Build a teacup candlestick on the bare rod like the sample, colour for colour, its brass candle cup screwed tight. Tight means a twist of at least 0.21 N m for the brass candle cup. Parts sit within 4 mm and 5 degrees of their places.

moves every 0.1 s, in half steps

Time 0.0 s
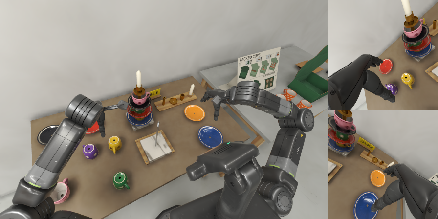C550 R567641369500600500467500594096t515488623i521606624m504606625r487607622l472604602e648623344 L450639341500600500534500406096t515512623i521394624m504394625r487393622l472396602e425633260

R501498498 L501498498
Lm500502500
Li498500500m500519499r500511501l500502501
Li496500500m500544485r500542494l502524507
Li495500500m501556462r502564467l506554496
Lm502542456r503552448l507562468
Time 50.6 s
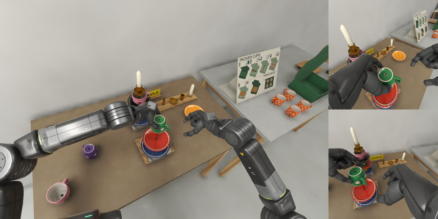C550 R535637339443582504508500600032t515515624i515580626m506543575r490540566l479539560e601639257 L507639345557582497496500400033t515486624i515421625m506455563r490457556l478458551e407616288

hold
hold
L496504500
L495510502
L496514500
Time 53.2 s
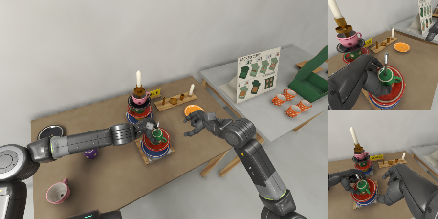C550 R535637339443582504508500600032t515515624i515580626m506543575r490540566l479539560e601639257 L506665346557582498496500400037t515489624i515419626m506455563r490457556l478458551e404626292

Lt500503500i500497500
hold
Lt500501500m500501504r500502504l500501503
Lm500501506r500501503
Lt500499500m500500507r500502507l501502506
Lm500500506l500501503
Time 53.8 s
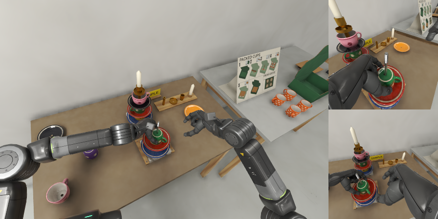C550 R535637339443582504508500600032t515515624i515580626m506543575r490540566l479539560e601639257 L506665346557582498496500400039t515491624i515416625m506456569r490459561l478460555e404626292

Lm500500505r500500504l500500503
Lm500500504r500500502l500500502
R499488497 L495490497r500500502
R499472497 L486478498m500500501
R487452498 L471468500t500496500i500504500r500501502l501501502
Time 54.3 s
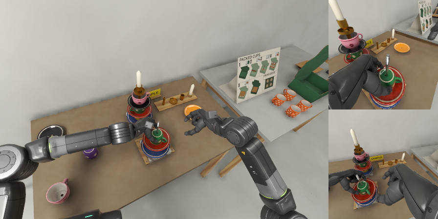C550 R536634339443582504508500600032t515515624i515580626m506543575r490540566l479539560e601638257 L505663346557582498496500400039t515491624i515416625m506456574r490459565l478460558e403626292

R466438502500498500500e478466532 L456464499
R438448506500496500500e470458541 L436474501t500496500i500504500
R407480509 L415492502t500495500i501505500r500500499e433500482
R391512511500498500500 L400514506500498500500t500499500i500501500r500499500
R386526512 L393516507t500496500i500505500
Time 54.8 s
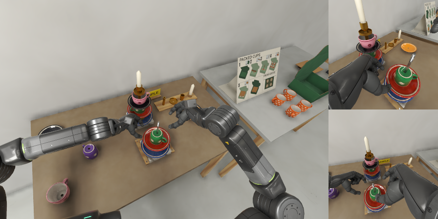C550 R516629341443582503506500600032t515515624i515580626m506543575r490540566l479539560e594630267 L485661347557582499497500400030t515485624i515422626m506456574r490460566l479461559e388625287

R388532511500498500500 L390520503500498500500t500501500i500498500
R388534511 L390520503e418522463
R389534510500498500500 L390520503i500497500
R389534510502496501500 L390520503500498500500
R388534511 L387520504
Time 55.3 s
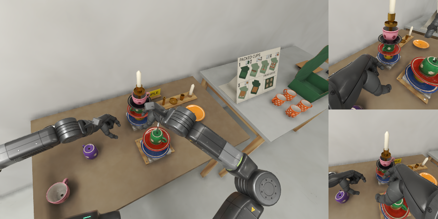C550 R488638345443582502503500600032t515515624i515580626m506543575r490540566l479539560e582627281 L458667349557582499499500400032t515486624i515421626m506456574r490459566l479461560e368631278

R390534512e431488553 L389520505e437528455
R390536512500498500500e427488552 L391520506500498500500e443524453
R391538511e421492549 L392520504e449524454
R393542511 L390520503499498502500
R396544510502498501500 L390518503
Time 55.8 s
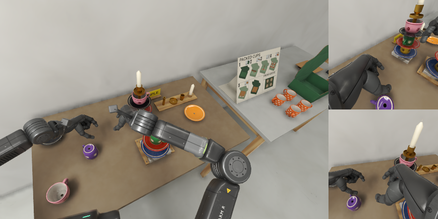C550 R461648348443582501502500600032t515515624i515580626m506543575r490540566l479539560e564625294 L430672350557582500500500400032t515486624i515421626m506456574r490459566l479461560e353638266

R396548510 L391520506500498500500
R397550511500498500500 L391520506
R399554512500498500500 L391520506500498500500e473522463
R400554510 L392518504e478518467
R400554510502498501500 L392518504e482518472
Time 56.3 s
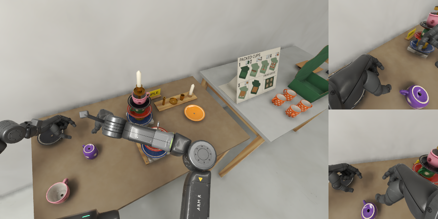C550 R435662351443582499499500600032t515515624i515580626m506543575r490540566l479539560e541629303 L403678352558582501501500400032t515486624i515421626m506456574r490459566l479461560e345644256

R402554511 L392520504500498500500e486520478
R405552510502498501500 L394520505
R405556510 L395520506501498503500
R402554511500498500500 L394518505501498503500
R402554511 L394518505500498500500
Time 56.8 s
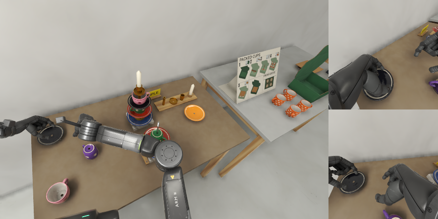C550 R409676354443582498497501600032t515515624i515580626m506543575r490540566l479539560e516637305 L375683354557582502503500400032t515486624i515421626m506456574r490459566l479461560e342649251

R405554510501498503500 L395520503500498500500
R409550510 L403518503500498500500e509508518
R422542510502498501500 L419512504
R442528506 L441508503
R470516503 L467506500
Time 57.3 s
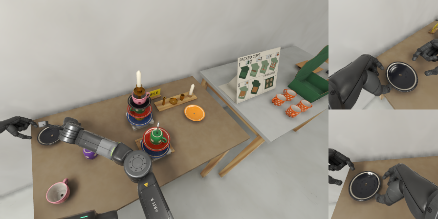C550 R389688357443582497495500600032t515515624i515580626m506543575r490540566l479539560e492646299 L354688355558582502504500400032t515486624i515421626m506456574r490459566l479461560e344652254

L489500499
R502498501
R504496497
hold
hold
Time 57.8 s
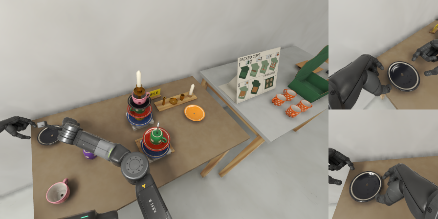C550 R389688357443582498496500600032t515515624i515580626m506543575r490540566l479539560e489647298 L353688356558582502504500400032t515486624i515421626m506456574r490459566l479461560e344652254

hold
hold
R505496498
R507496499 L505496498
hold
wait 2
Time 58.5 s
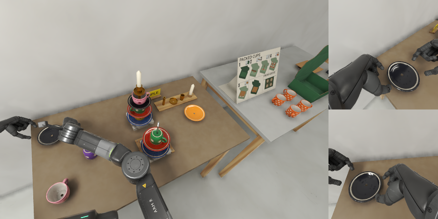C550 R389688357443582498496500600032t515515624i515580626m506543575r490540566l479539560e490647298 L354688356557582502504500400032t515486624i515421626m506456574r490459566l479461560e344652254

R507510499 L506508501
R512524499 L510522502
R509538500e502536501 L511536501
R505538498e496540498 L509538500
R497528496e486530493 L510530498
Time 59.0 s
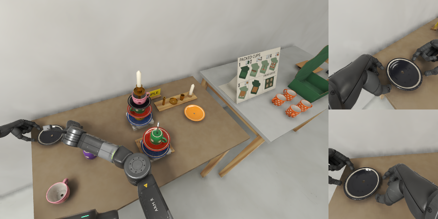C550 R390696358443582497496500600032t515515624i515580626m506543575r490540566l479539560e491652299 L355696356557582502504500400032t515486624i515421626m506456574r490459566l479461560e344655255

R491512496 L514512498
R489504495 L517502497
R490500498 L516498499
R490500498 L513498500
R492498498 L513496500
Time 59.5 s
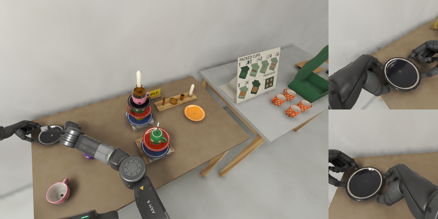C550 R387696358443582497496500600033t514514624i515580626m506543575r490540566l479539560e487654297 L358697356557582502504500400032t515486624i515420625m506456574r490459566l479461560e344656254

R493490497t501500500 L510488498
R495478496 L507476499
R500462496 L504460497
R503452495t502501500i500499499 L505452498i501501500
R504456495 L504456497
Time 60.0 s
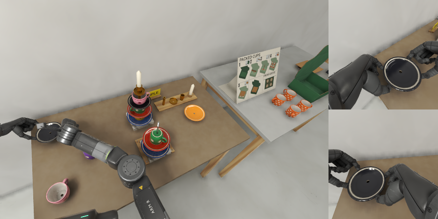C550 R386690357443582498496500600033t514513624i515579625m506543575r490540566l479539560e486651296 L359690356557582502504500400033t514486624i515420626m506456574r490459566l479461560e344653254

R504466497 L504466497
R504482497 L503480499t501499500
Rt502502500 Lt502499500i500502500
R502496496 L504496497
Ri501500501
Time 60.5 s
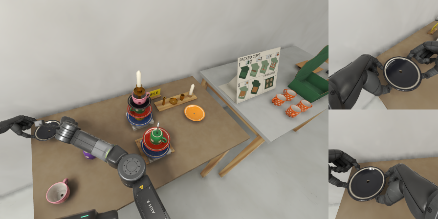C550 R386687358443582498496500600032t515514624i515579625m506543575r490540566l479539560e486649296 L359687356557582502504500400032t515486624i515421625m506456574r490459566l479461560e344652254

hold
hold
R515490496i500499500 L515490496e500492500
R529480494 L530482497
R552468493 L553466496
R568458492i500499500 L568458492
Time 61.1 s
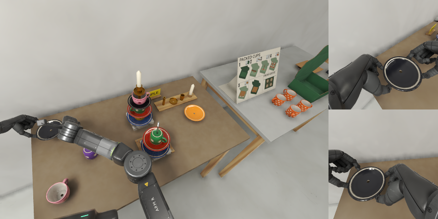C550 R391684357443582498496500600032t515514624i515580625m506543575r490540566l479539560e493646300 L364684356558582502504500400032t515486624i515421626m506456574r490459566l479461560e343650253

R579450491 L579450491t501498500
R585448489t502501501 L585448489
R589446489 L588446491e504474502
R591446490i500498500 L590444492
R588446491 L590444492
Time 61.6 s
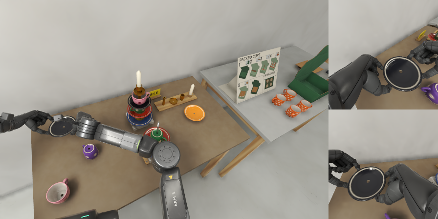C550 R412672355443582498496499600032t516514625i515579625m506543575r490540566l479539560e517638305 L384671354557582502504500400032t515486624i515421626m506456574r490459566l479461560e343644252

R588446491 L588448491i501501499
R588446491 L588446491
R589444489t501501499 L591446490e518470524
R589446489 L589446489e521464525
R591446490 L591446490
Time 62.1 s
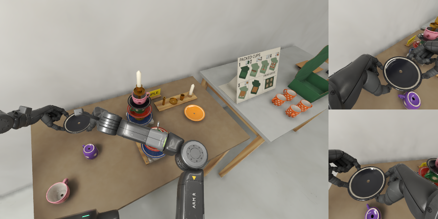C550 R434659353443582498496500600031t516514624i515579625m506543575r490540566l479539560e538633304 L406659352557582502504500400032t515486624i515421625m506456574r490459566l479461560e346637257

R590446492 L590446492i500501501
R593450491t500501500i501500500 L590452492
R593454491 L591454490
R593456491 L593456491i500501500e540462537
R593458491 L593456491e543458536
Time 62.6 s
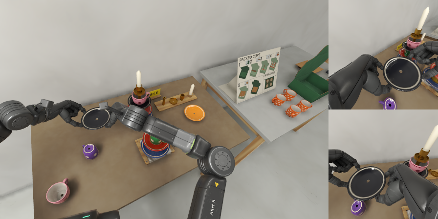C550 R456647351443582498496500600031t516515624i515579625m506543575r490540566l479539560e557630298 L429647350557582502504500400032t515485624i515421626m506456574r490459566l479461560e354629264

R595458490t499500500 L595458490e548458534
R595462490 L596462488
R596462488 L598464489
R595466490t500499500 L595466490
R595466490 L595466492
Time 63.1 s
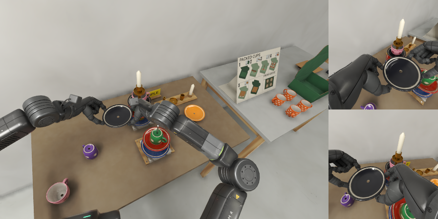C550 R480638349443582498496500600031t515515624i515579625m506543575r490540566l479539560e573630289 L453638348557582502504500400031t515485624i515421625m506456574r490459566l479461560e367619273

R595466490i499500499e553502459 L595464490e568462530
R595464490 L595464490e571464527
R594466489 L595466490i500499500e575466524
R593468491 L595470490t501500499e577472523
R595470492 L595470490e577474519
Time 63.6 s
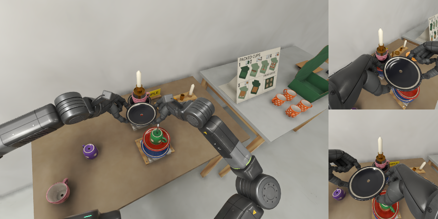C550 R505630347443582498496500600032t515514624i514579625m506543575r490540566l479539560e586632279 L477630346557582502504500400031t515485624i515421625m506456574r490459566l479461560e385610279

R591478490i501499501 L591478490e578478517
R571506489 L570506491t501500500
R545534493 L545534493
R519544498 L519546498t501500501
R503536499 L503536499
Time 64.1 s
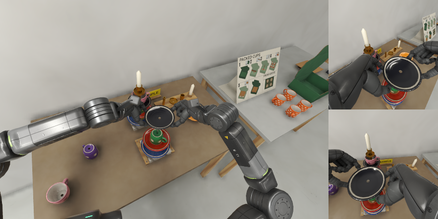C550 R521634346443582498496500600032t515514624i515579625m506543575r490540566l479539560e593636271 L493634345557582502504500400032t515486624i515420625m506456574r490459566l479461560e396609282

R497520496 L497520496
hold
Lt501499500
hold
hold
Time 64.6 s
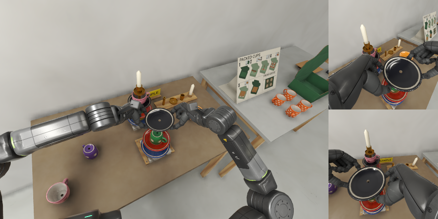C550 R521637346443582498496500600032t515514624i515579625m506543575r490540566l479539560e594638270 L493637345557582502504500400033t515486624i515420625m506456574r490459566l479461560e396610283

Lt501498500
R496498498 L496498498
R495498497 L495498497
R492498498
hold
Li500501500
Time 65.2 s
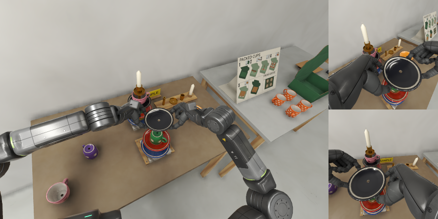C550 R520637346443582498496500600032t515514624i515579625m506543575r490540566l479539560e594638270 L493637345557582502504500400032t515486624i515420625m506456574r490459566l479461560e395610283

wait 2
R497504496 L496504498
R497510496 L496510498
R497514496 L496514498
R498512499 L499512497
R497512496 L499512497
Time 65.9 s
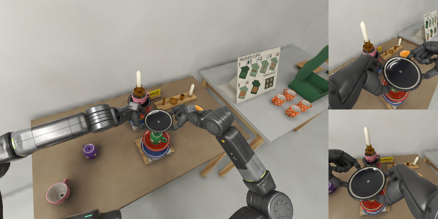C550 R520640346443582498496500600032t515514624i515579625m506543575r490540566l479539560e594639270 L492640345557582502504500400032t515486624i515421625m506456574r490459566l479461560e395611283

R497510496500500500500 L499512497
hold
Lt501499500
Li500501500
Ri501500500
hold
R498506499 L498506499
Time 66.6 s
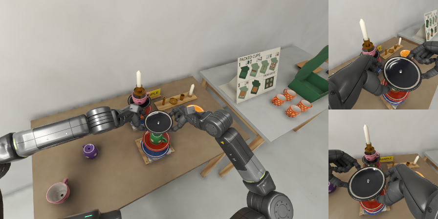C550 R520641346443582497496500600032t515514624i515580625m506543575r490540566l479539560e595639269 L492641345557582502504500400032t515486624i515421625m506456574r490459566l479461560e394612284

R496520498 L498520499e501504503
R497540496i500499500 L499540497e497512505
R499556497e512516484 L499556497e496520509
R499566497 L499566497e497524512
R497562496 L499562497
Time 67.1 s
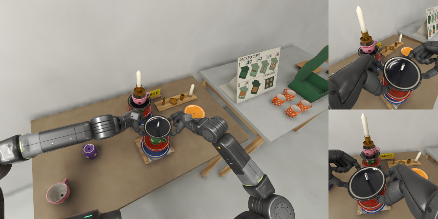C550 R520652346443582498496500600032t515514624i515580625m506543575r490540566l479539560e597642266 L492652345557582502504500400032t515486624i515421625m506456574r490459566l479461560e393615285

R497552496 L497552496
R497534496 L499536497
R498518499i500498500 L499518497
R499506497 L499504497
hold
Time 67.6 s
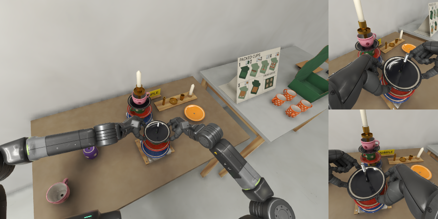C550 R520661346443582498496500600032t515514624i515579625m506543575r490540566l479539560e598645265 L493661345557582502504500400031t515485624i515421625m506456574r490459566l479461560e393618286

hold
Lt500501500i500499500
L496498498
R503496499 L488498497
R510496498 L478496496
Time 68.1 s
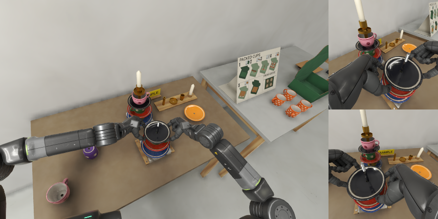C550 R521661346443582497496500600032t515514624i515578625m506543575r490540566l479539560e598645264 L491661345557582502504500400032t515486624i515421625m506456574r490459566l479461560e392618286

R516496499 L472488498
R518494500i500501500 L470480497t500503500i500497500
R518488500 L460476490499500502500t500508500i500492500
R514482498 L446480483499498506500t500513500i500487500e462488478
R509470495e500494500 L424492478499498511500t500516500i500485500e450486470
